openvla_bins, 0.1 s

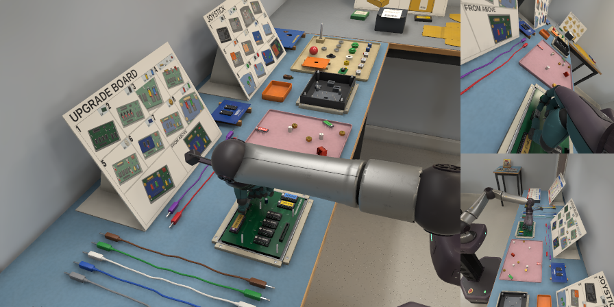R 43 118 1008, 3 82 57, 42 -53 74, 7, tips 18 31 107, 18 61 108, 7 45 66, -10 42 58, -22 41 53. Base. Camera 693, -3 -82 -57

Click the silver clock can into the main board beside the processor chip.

128 128 128 128 128 128 8 128 128 128 128 128 128 128 128 128 128 128 128 128 128 128 128 128 128
